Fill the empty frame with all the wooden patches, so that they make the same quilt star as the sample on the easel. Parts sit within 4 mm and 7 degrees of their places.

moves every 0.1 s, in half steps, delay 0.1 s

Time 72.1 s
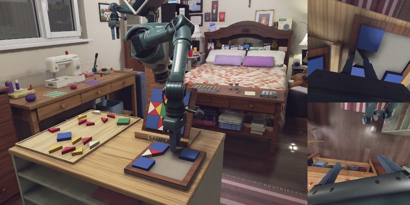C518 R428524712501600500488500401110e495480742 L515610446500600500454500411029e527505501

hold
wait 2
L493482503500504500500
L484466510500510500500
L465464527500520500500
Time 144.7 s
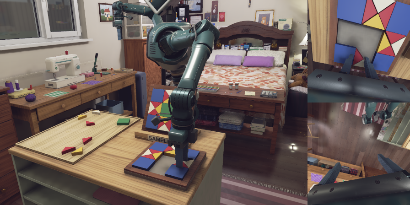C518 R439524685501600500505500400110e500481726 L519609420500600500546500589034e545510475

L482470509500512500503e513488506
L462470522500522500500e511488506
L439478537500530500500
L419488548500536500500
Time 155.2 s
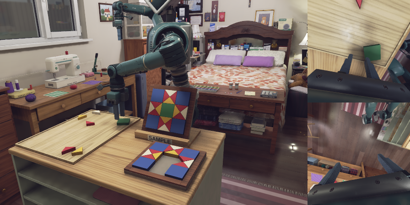C518 R439524684501600500505500400110e500480726 L454603513500600500542500591037e516526470

L431500586
L429500588
L431500588
L433500588500498500500e403544557
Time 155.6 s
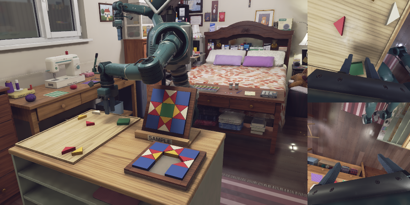C518 R439524684501600500505500400110e500480726 L440603531500600500542500591037e495543476

L431500586
L433502584
L436506581
L446514568500498502500
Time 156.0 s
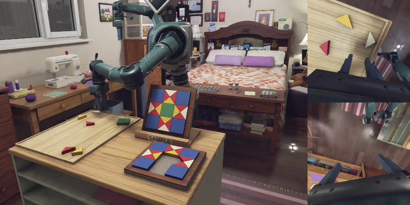C518 R439524684501600500505500400110e500480726 L426603549501600500541500591037e476551490

L459520552
L475522530
L488522514
L497516506
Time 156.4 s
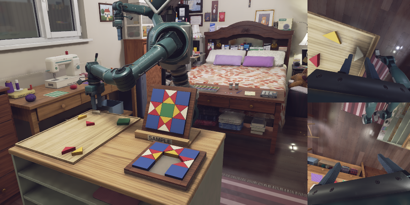C518 R439524685501600500505500400110e500480726 L418607559500600499540500592037e466555500

hold
hold
hold
L500510498
L500520498
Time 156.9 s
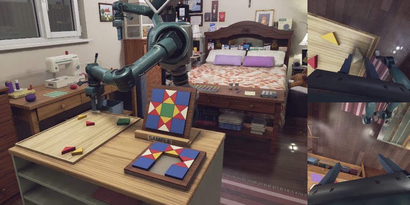C518 R439524685501600500505500400110e500480726 L418608559500600500540500592037e466555501

L500520498
L500512500500500500485
L500508500
hold
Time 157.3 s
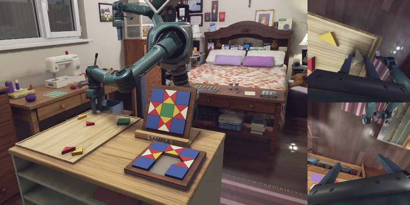C518 R439524684501600500505500400110e500480726 L418612559500600500540500592034e467557501

hold
hold
L500502500500500500494
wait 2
L500484500
L503464496
L512446478
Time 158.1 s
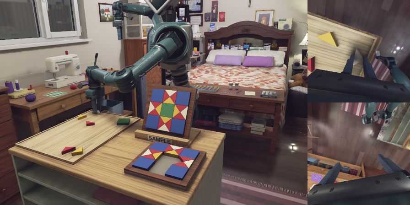C518 R439524685501600500505500400110e500480726 L418612559500600500540500592027e466556501

L526446456
L538460429
L549478411500502498500
L554492404
